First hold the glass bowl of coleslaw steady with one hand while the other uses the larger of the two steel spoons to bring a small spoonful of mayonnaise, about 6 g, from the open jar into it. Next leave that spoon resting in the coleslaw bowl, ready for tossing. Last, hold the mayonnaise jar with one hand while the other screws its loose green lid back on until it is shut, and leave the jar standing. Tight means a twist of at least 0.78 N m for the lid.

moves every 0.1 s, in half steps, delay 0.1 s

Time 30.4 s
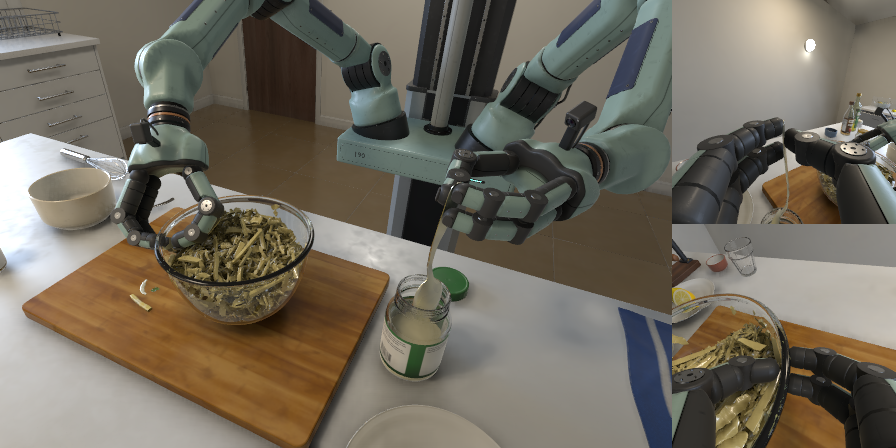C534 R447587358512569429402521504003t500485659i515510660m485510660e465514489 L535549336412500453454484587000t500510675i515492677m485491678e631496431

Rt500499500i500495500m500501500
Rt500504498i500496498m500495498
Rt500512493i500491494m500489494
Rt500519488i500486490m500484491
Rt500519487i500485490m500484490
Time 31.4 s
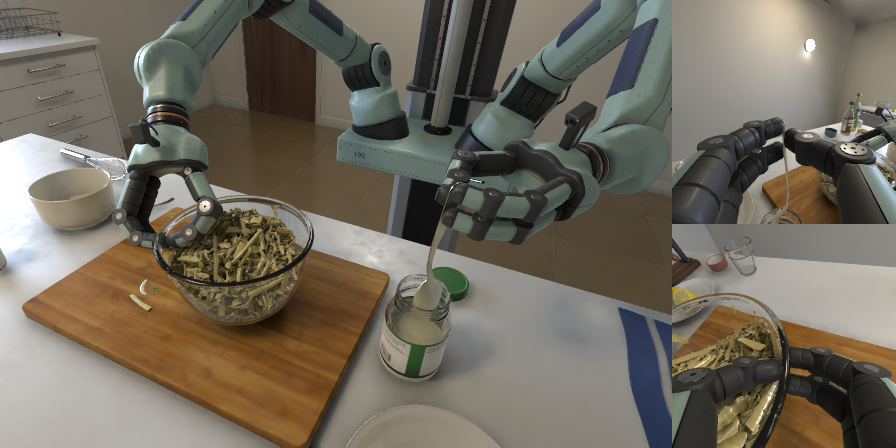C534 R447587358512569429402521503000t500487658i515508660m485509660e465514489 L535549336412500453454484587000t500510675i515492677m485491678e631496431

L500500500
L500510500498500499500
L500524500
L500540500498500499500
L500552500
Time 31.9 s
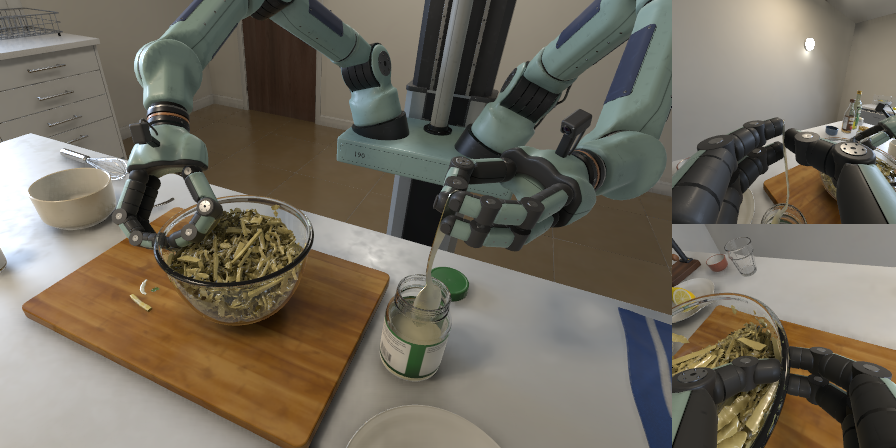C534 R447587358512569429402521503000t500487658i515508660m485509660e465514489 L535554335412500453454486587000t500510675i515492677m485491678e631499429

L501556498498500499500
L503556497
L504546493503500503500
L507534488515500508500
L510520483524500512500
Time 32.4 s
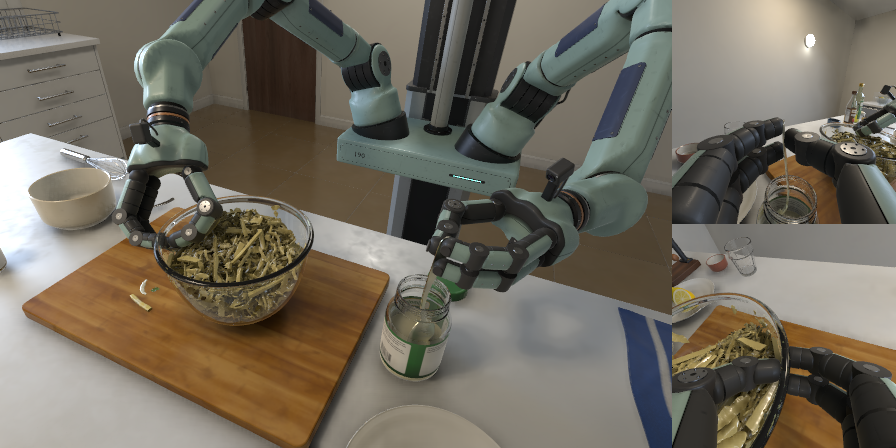C534 R447587358512569429402521503000t500487658i515508660m485509660e465514489 L536567334412500453454482587000t500510675i515492677m485491678e630506423

L511512480529500515500
L510510478532500518500
L510512478534500517500
L512512478534500517500
L514510477534500517500
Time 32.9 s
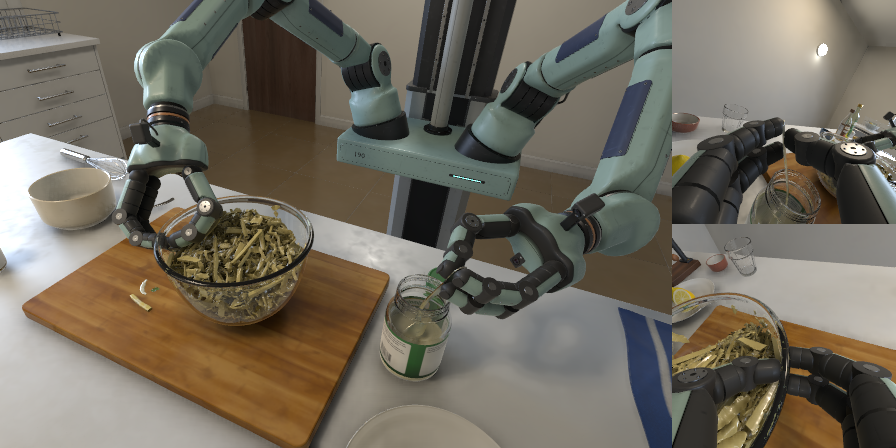C534 R447587358512569429402521503000t500487658i515508660m485509660e465514489 L539570328412500453459451577000t500510675i515492677m485491678e631511420

L514506475534500517500
L516498470534500517500
L519490465534500517500
L522486460534500517500
L521486459534498517500
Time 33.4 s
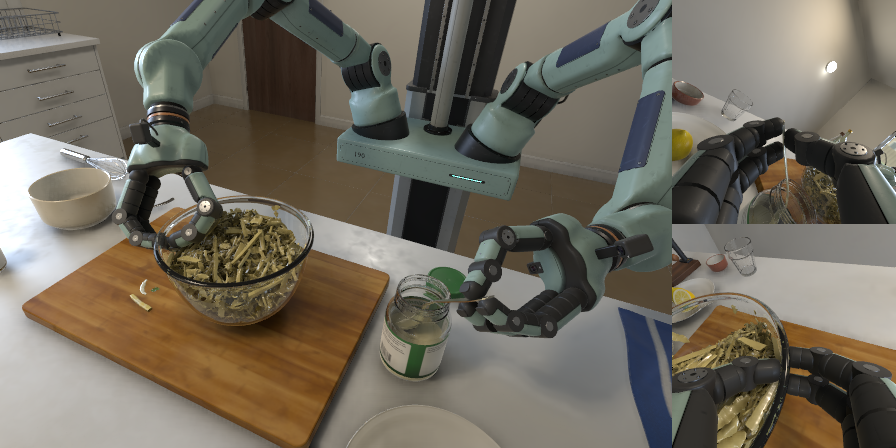C534 R447587358512569429402521503000t500487658i515508660m485509660e465514489 L543570320411500454470424558000t500510675i515492677m485491678e632515417

L521484459535498519500
L523472456534500517500
L526458453532500516500
L522456460529498515500
L515470473525498514500
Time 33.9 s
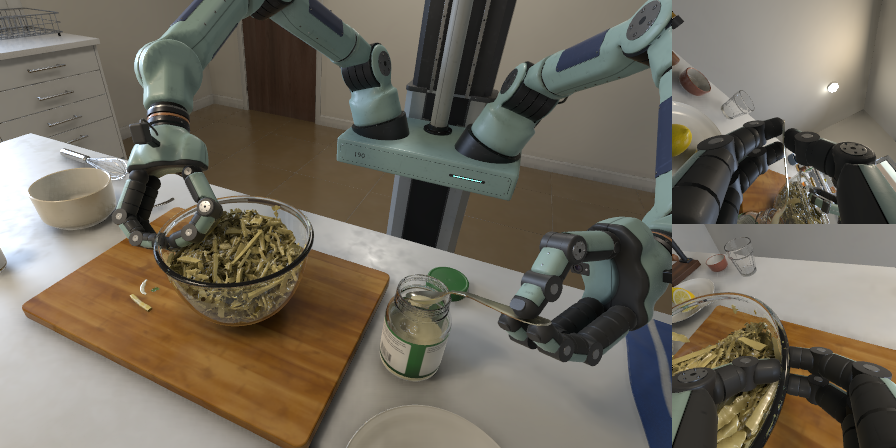C534 R447587358512569429402521503000t500487658i515508660m485509660e465514489 L549562309412500453482407533000t500510675i515492677m485491678e631518416

L508484485517500510500
hold
hold
hold
hold
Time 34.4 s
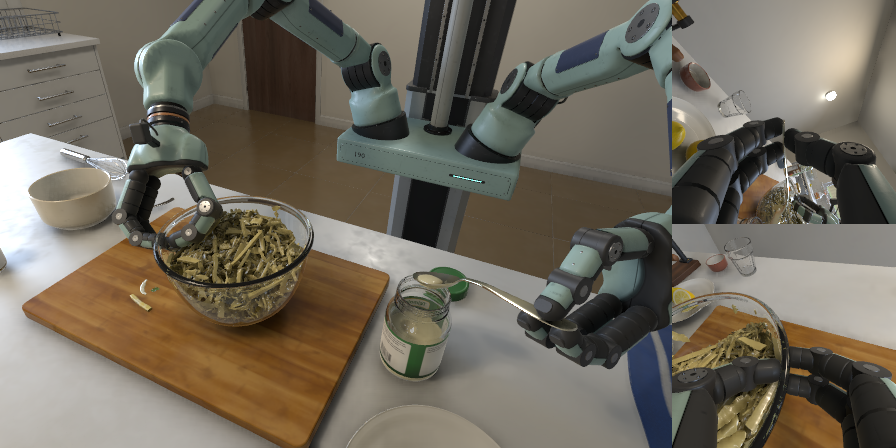C534 R447587358512569428402521503000t500487658i515508660m485509660e465514489 L550560307412500453486404526000t500510675i515492677m485491678e631518415

L500498500
hold
hold
hold
hold
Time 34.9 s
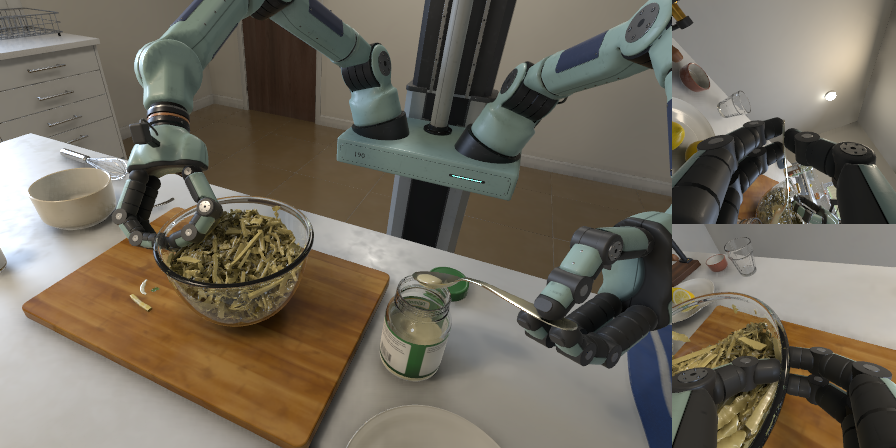C534 R447587358512569428402521504000t500487658i515508660m485509660e465514489 L550560307412500453486404526000t500510675i515492677m485491678e631518415

hold
hold
hold
Lt500475486i500523488m500526486
hold
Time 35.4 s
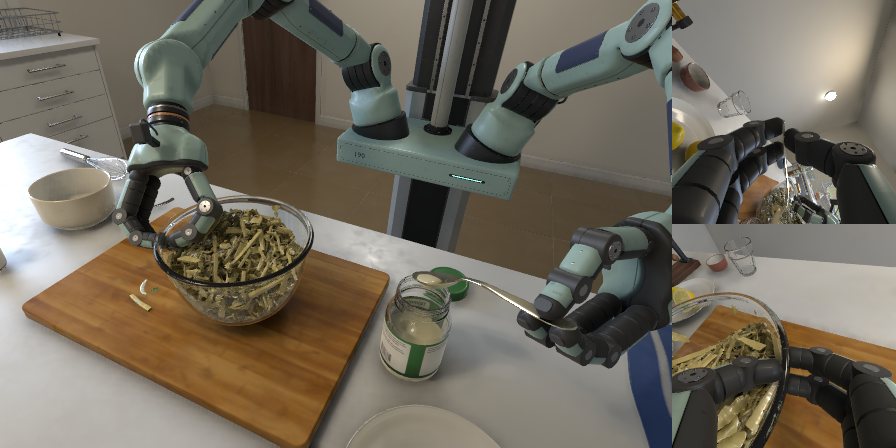C534 R447587358512569429402521503000t500487658i515508660m485509660e465514489 L550560307412500453486404526000t500510675i515492677m485491678e631518415

hold
hold
hold
hold
hold
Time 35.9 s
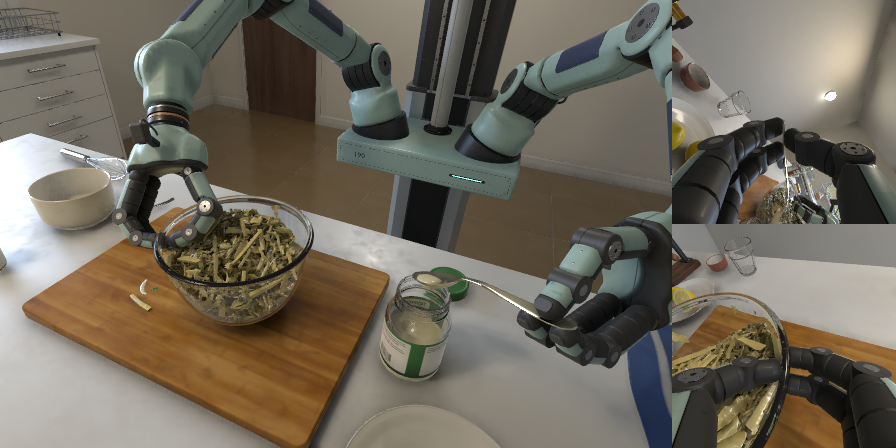C534 R447587358512569429402521503000t500487658i515508660m485509660e465514489 L550560307412500453486404526000t500510675i515493677m485491678e631518415

hold
hold
hold
hold
hold
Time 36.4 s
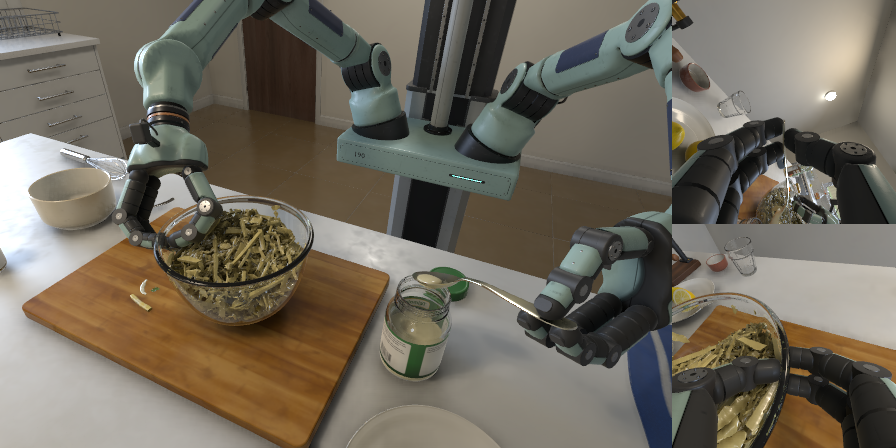C534 R447587358512569429402521503000t500487658i515508660m485509660e465514489 L550560307412500453486404526000t500510675i515493677m485491678e631518415

hold
hold
hold
hold
hold
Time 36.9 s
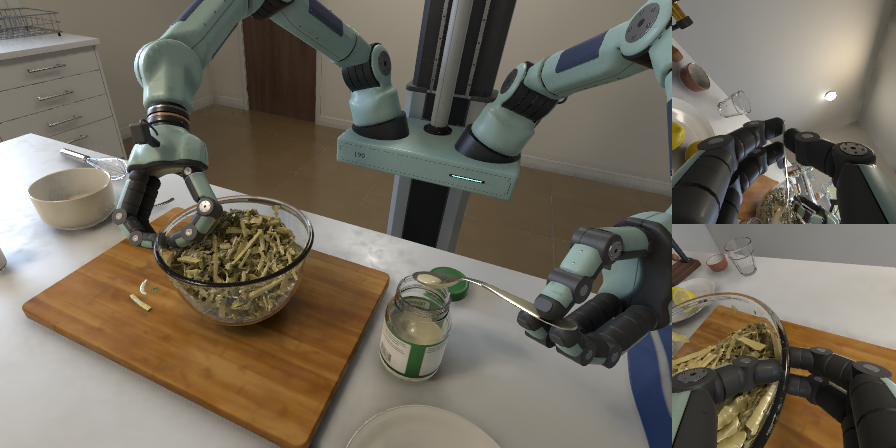C534 R447587358512569429402521503000t500487658i515508660m485509660e465514489 L550560307412500453486404526000t500510675i515493677m485491678e631518415

hold
hold
hold
hold
hold
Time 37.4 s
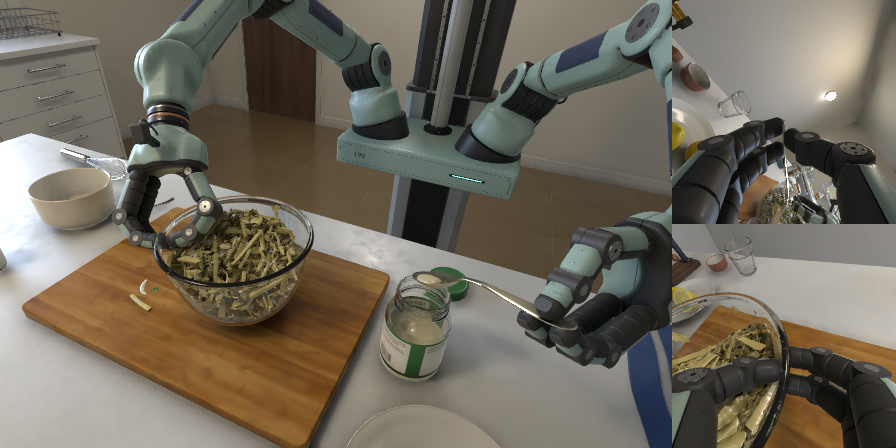C534 R447587358512569429402521503000t500487658i515508660m485509660e465514489 L550560307412500453486404526000t500510675i515493677m485491678e631518415

hold
hold
hold
hold
hold
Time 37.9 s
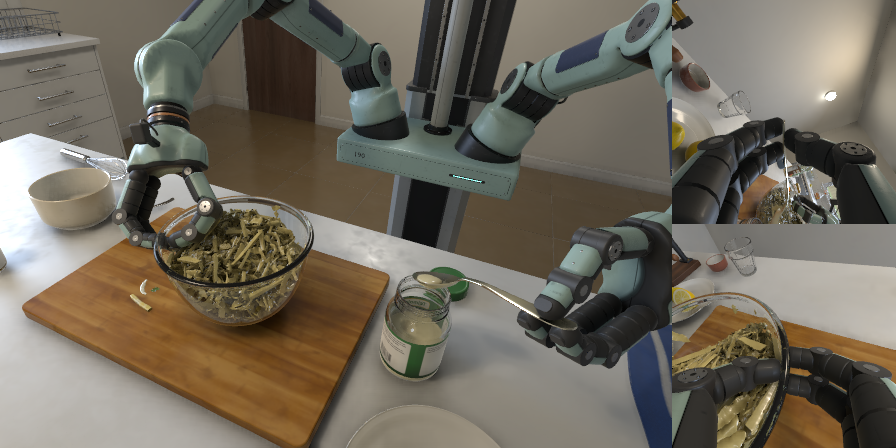C534 R447587358512569429402521503000t500487658i515508660m485509660e465514489 L550560307412500453486404526000t500510675i515493677m485491678e631518415

hold
hold
hold
hold
hold
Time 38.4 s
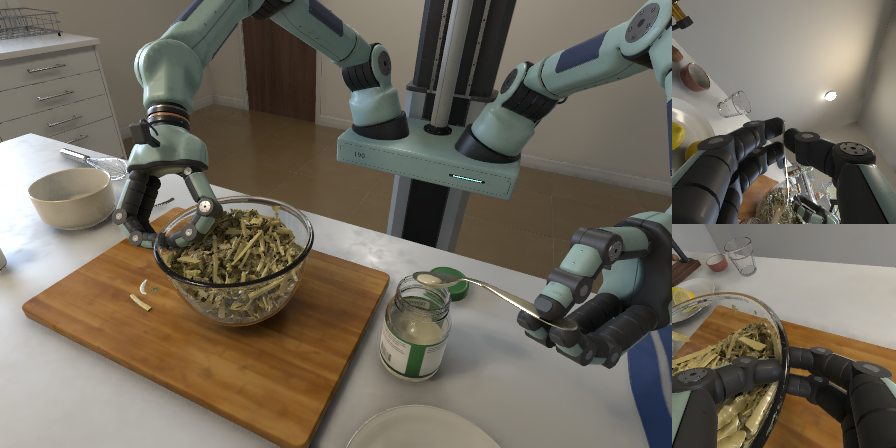C534 R447587358512569428402521503000t500487658i515508660m485509660e465514489 L550560307412500453486404526000t500510675i515493677m485491678e631518415

hold
hold
hold
hold
hold
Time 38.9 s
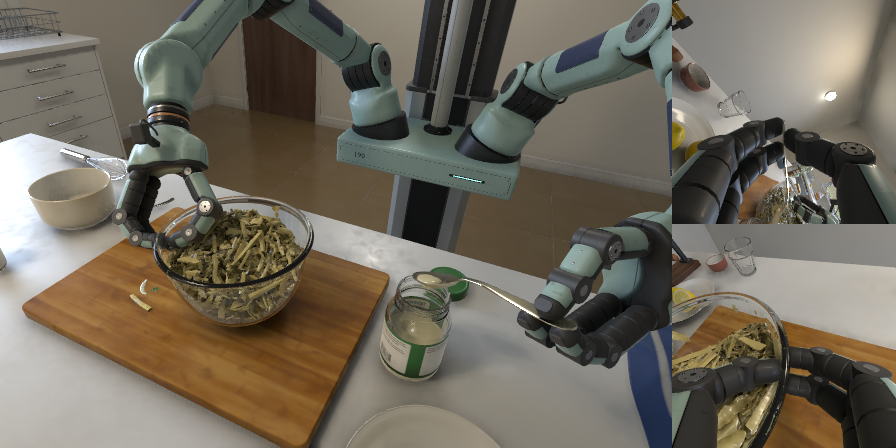C534 R447587358512569428402521503000t500487658i515508660m485508660e465514489 L550560307412500453486404526000t500510675i515493677m485491678e631518415

hold
hold
hold
hold
hold
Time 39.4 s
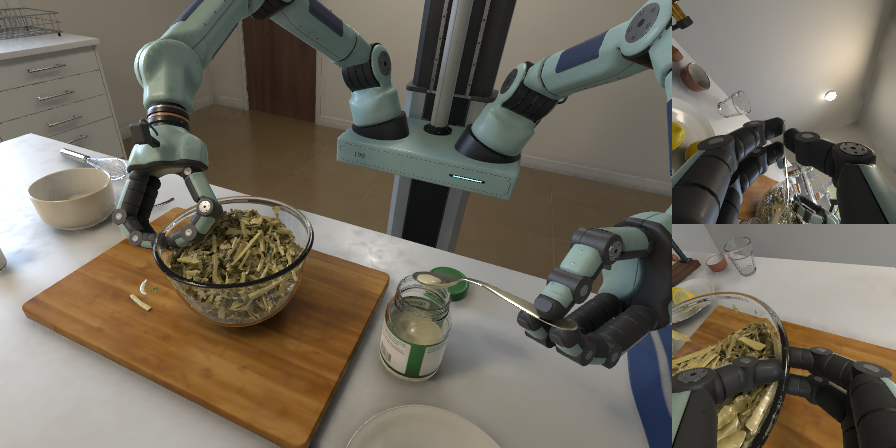C534 R447587358512569428402521504000t500487658i515508660m485508660e465514489 L550560307412500453486404526000t500510675i515493677m485491678e631518415

hold
hold
hold
hold
hold
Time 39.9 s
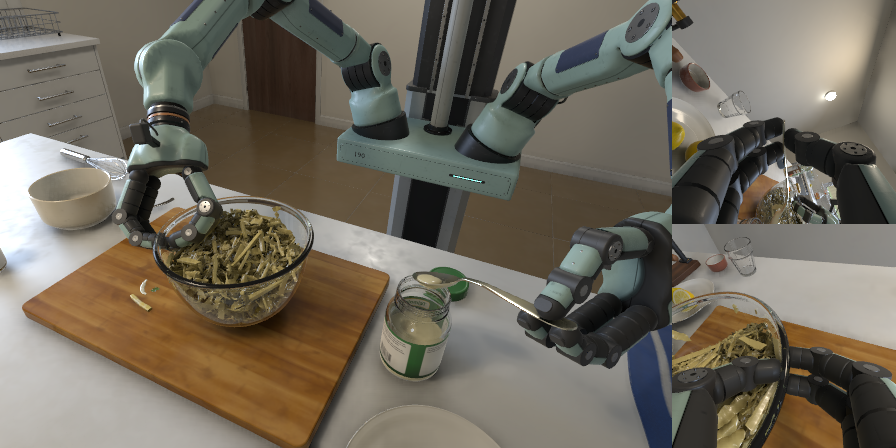C534 R447587358512569428402521504000t500487658i515508660m485508660e465514489 L550560307412500453486404526000t500510675i515493677m485491678e631518415

hold
hold
hold
hold
hold
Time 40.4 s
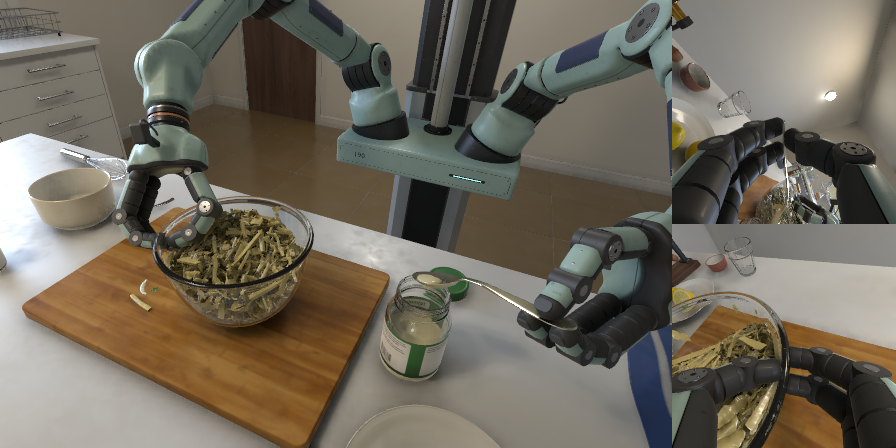C534 R447587358512569428402521504000t500487658i515508660m485508660e465514489 L550560307412500453486404526000t500510675i515493677m485491678e631518415

hold
hold
hold
hold
hold
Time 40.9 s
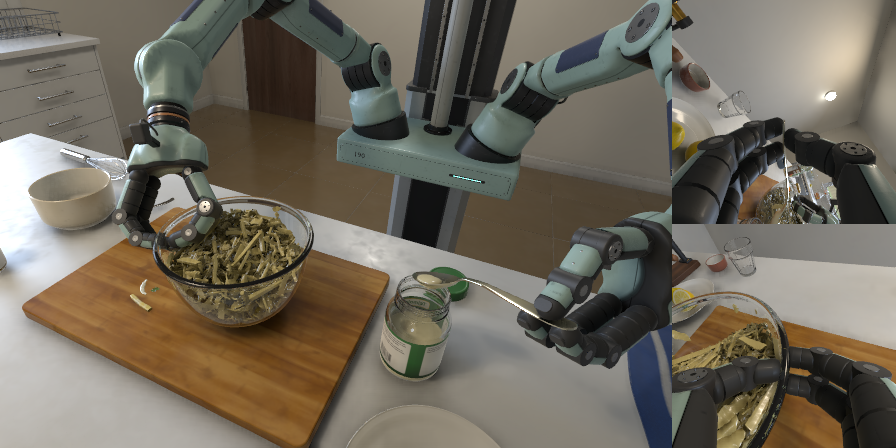C534 R447587358512569428402521504000t500487658i515508660m485508660e465514489 L550560307412500453486404526000t500510675i515493677m485491678e631518415

hold
hold
hold
hold
hold
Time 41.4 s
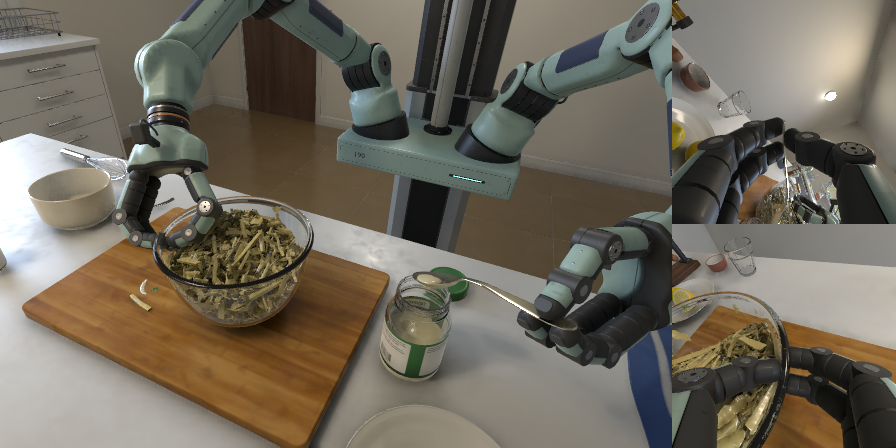C534 R447587358512569428402521504000t500487658i515508660m485508660e465514489 L550560307412500453486404526000t500510675i515493677m485491678e631518415

hold
hold
hold
hold
hold
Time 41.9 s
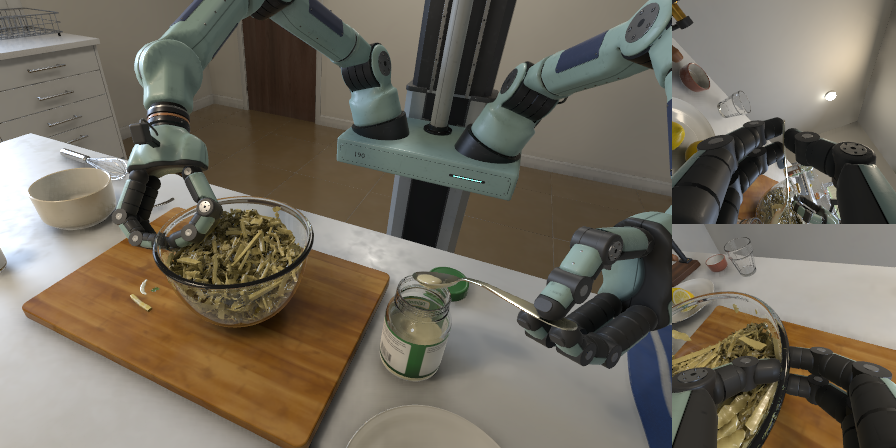C534 R447587358512569428402521504000t500487658i515508660m485508660e465514489 L550560307412500453486404526000t500510675i515493677m485491678e631518415

hold
hold
hold
hold
hold
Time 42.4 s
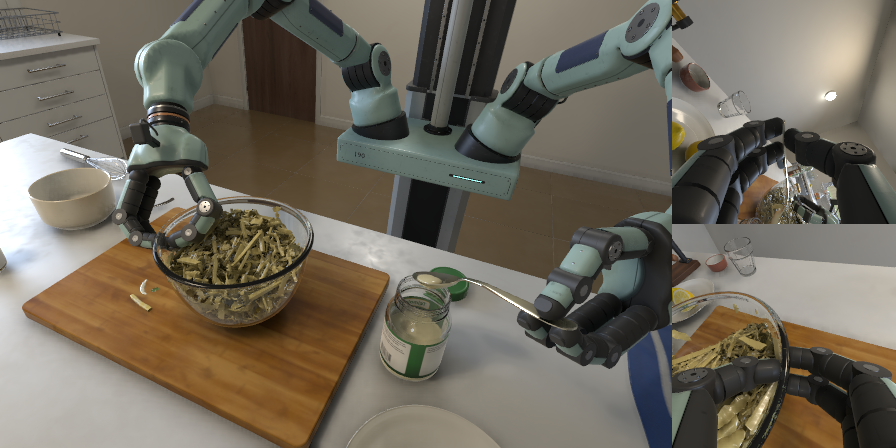C534 R447587358512569428402521504000t500487658i515508660m485508660e465514489 L550560307412500453486404526000t500510675i515493677m485491678e631518415

hold
hold
hold
hold
hold
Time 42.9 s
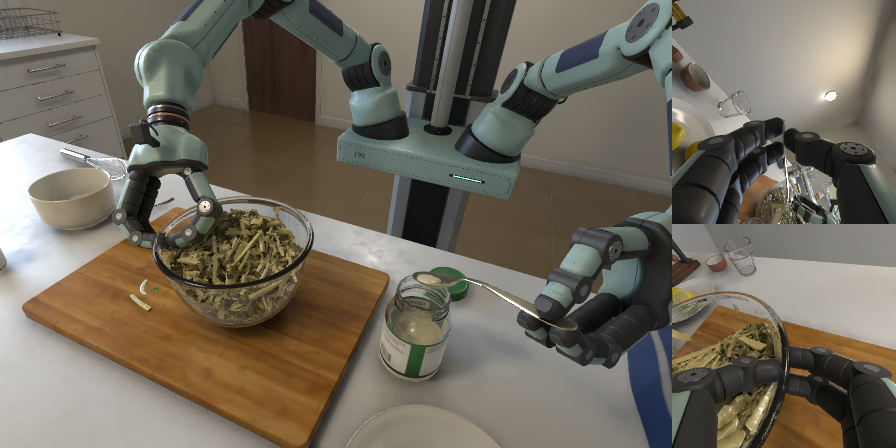C534 R447587358512569428402521504000t500487658i515508660m485508660e465514489 L550560307412500453486404526000t500510675i515493677m485491678e631518415

hold
hold
hold
hold
hold
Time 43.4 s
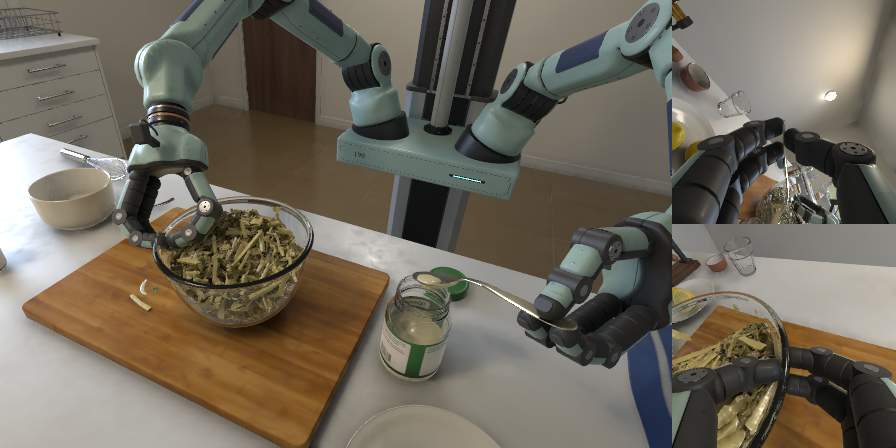C534 R447587358512569428402521504000t500487658i515508660m485508660e465514489 L550560307412500453486404526000t500510675i515493677m485491678e631518415

hold
hold
hold
hold
hold
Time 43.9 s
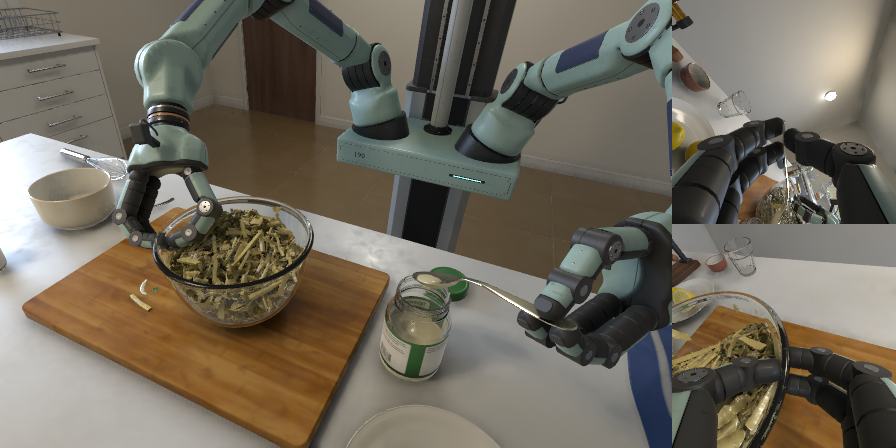C534 R447587358512569428402521504000t500487658i515508660m485508660e465514489 L550560307412500453486404526000t500510675i515493677m485491678e631518415

hold
L497494505
L490488509502500501500
L470480513502502501500
L449480512
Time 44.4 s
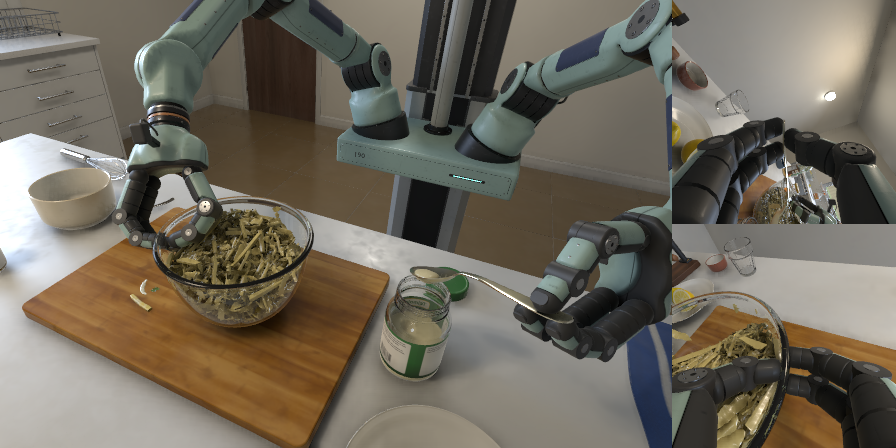C534 R447587358512569428402521504000t500487658i515508660m485508660e465514489 L548558308411500454487404525000t500510675i515493677m485491678e630516416

L426482509500504500500
L409488507500504500500e445510497
L397492504498504499500
L395492503498504499500
L395492503498506499500
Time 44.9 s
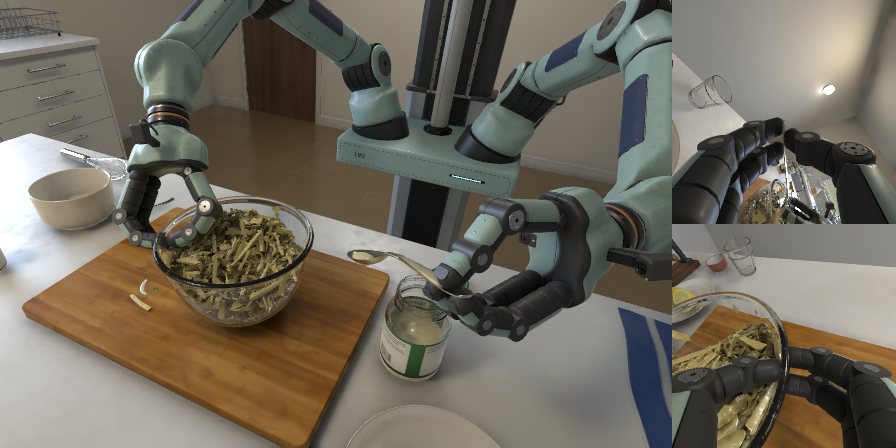C534 R447587358512569428402521504000t500487658i515508660m485508660e465514489 L524555310409500457487405527000t500510675i515493677m485491678e617520415

L395492503498506501500
L393492506498504501500
L399494510498504499500
L410494521495504497500
L426496534493502498500
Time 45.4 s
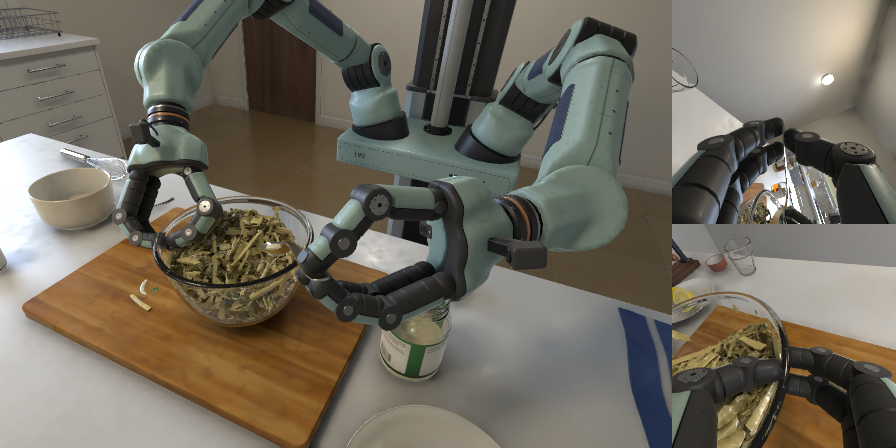C534 R447587358512569428402521504000t500487658i515508660m485508660e465514489 L497553312407501462487406530000t500510675i515493677m485491678e601529415

L444502551491500496500
L461506559488500495500
L473510558488500495500
L482514547489500497500e499472513
L490514530491502496500
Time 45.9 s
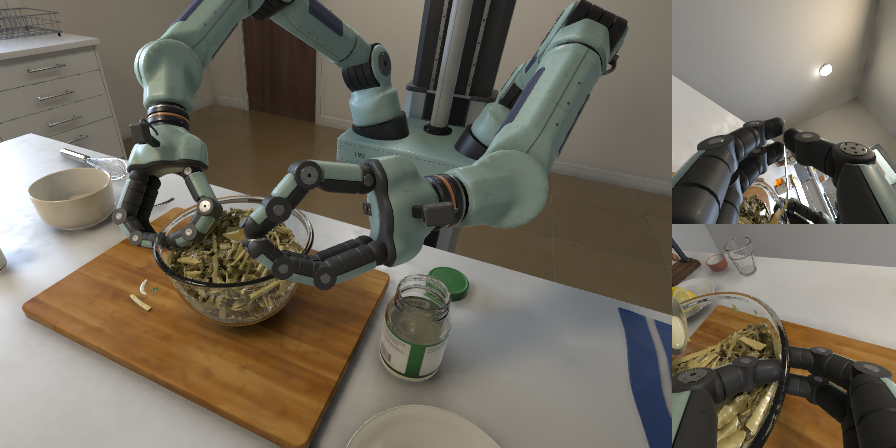C534 R447587358512569429402521503000t500487658i515508660m485508660e465514489 L487555325407500462484410540000t500510675i515493677m485491678e599522419

L494508516
L498504507498500499500
hold
L501500502
hold
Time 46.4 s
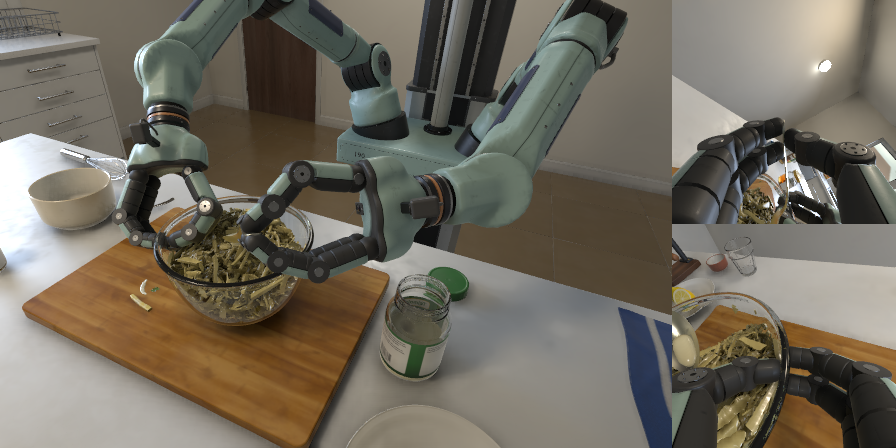C534 R447587358512569429402521503000t500487658i515508660m485508660e465514489 L486556328407500462483411542000t500510675i515493677m485491678e599521419

hold
hold
hold
hold
hold
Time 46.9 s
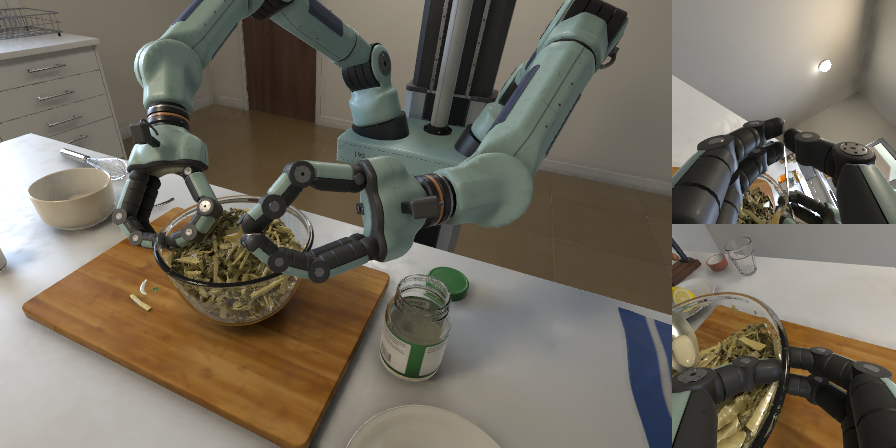C534 R447587358512569429402521503000t500487658i515508660m485509660e465514489 L486556328407500463483411542000t500510675i515493677m485491678e599521419

L499498504496500499500
L496494509489500497500
L493490519481500493500t500475487m500527485
L491486526476500490500
L490482530472500489500
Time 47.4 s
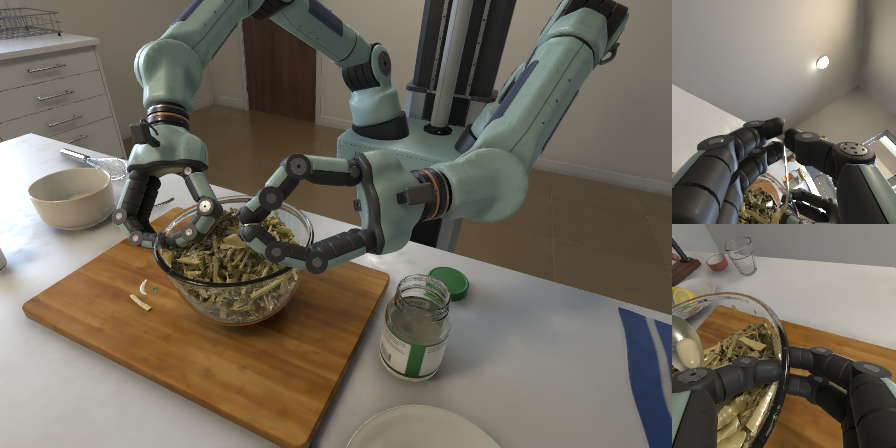C534 R447587358512569429402521503000t500487658i515508660m485508660e465514489 L484555331407500463479418553000t500510676i515493677m485492678e599518421

L488480530472500489500
L488478532472500489500
L488478532474500489500
L488478532474502489500
L488478530474502491500
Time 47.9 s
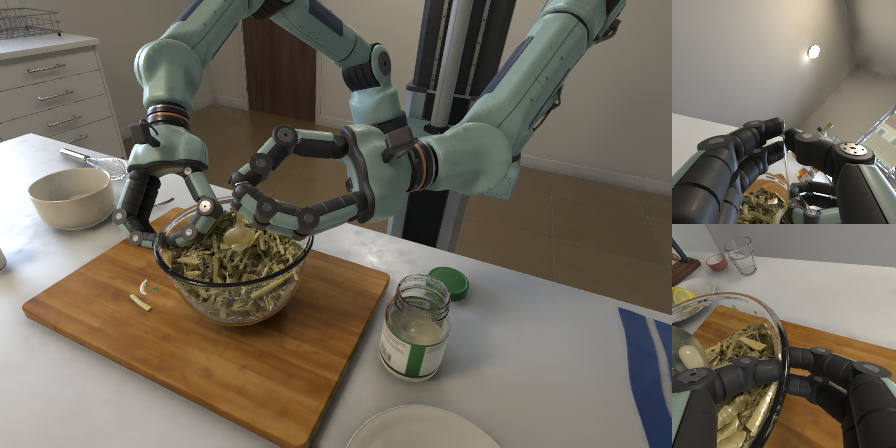C534 R447587358512569429402521503000t500487658i515508660m485508660e465514489 L481549339407500463471436571000t500510676i515493677m485492678e599510425

L489484528479500491500
L489486528481500493500
L491488526481500493500
L492490523481500493500
L492490523484500494500
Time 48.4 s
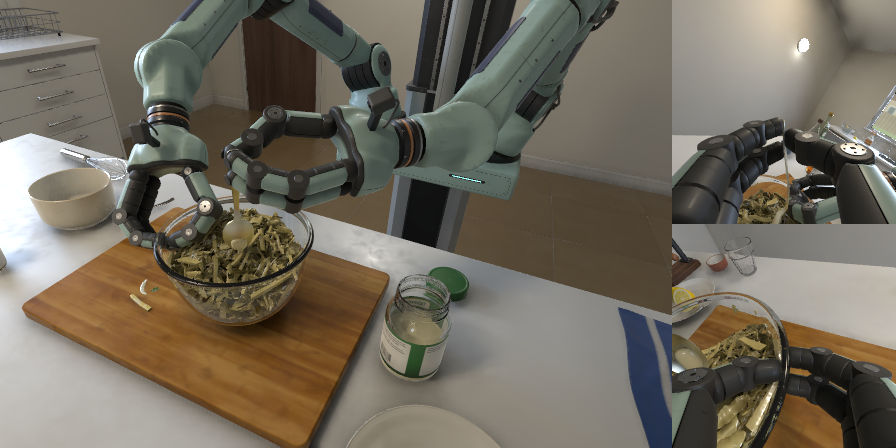C534 R447587358512569429402521503000t500487658i515508660m485508660e465514489 L478546346407500463467453582000t500510676i515493677m485492678e598505430

L491488521486500494500
L493488519488500495500
L495488512491500496500
L498488507493500498500
L499484502495500497500
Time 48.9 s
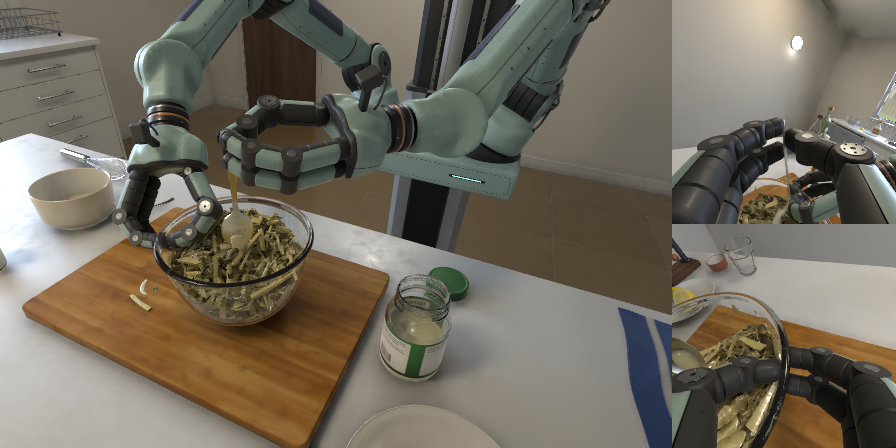C534 R447587358512569429402521503000t500487658i515508660m485508660e465514489 L477543350407500463465463586000t500510676i515493677m485492678e597502432

L500478500
L501472498498500501500
L504476499
L502484499
hold
